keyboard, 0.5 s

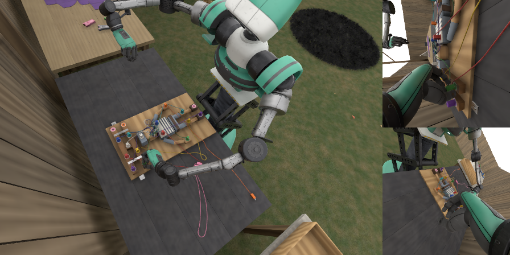R -232 704 749, -11 98 -17, 83 0 -56, 11, tips 22 31 124, 21 63 126, 5 50 120, -9 33 67, -20 34 60. L -120 880 265, -71 70 -3, 4 0 -100, 9, tips 24 -28 125, 21 -63 125, 5 -41 113, -9 -33 67, -20 -34 60. Base. Camera 928, 11 88 46, 99 -12 0

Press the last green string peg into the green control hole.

L> a1 f7 w1
